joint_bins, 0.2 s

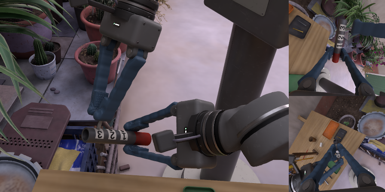R joints 99 -6 -85 75 -139 90 53, 609 213 295, 54 25 -81, 14 -97 -21, 4. L joints 75 73 -79 110 -77 48 -6, 560 230 215, 40 -71 -58, -41 -70 58, 24. Camera 715 544 637, -36 -65 -67, -87 49 0

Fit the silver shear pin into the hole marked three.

125 126 127 123 127 125 127 0 128 128 128 128 128 128 128 0
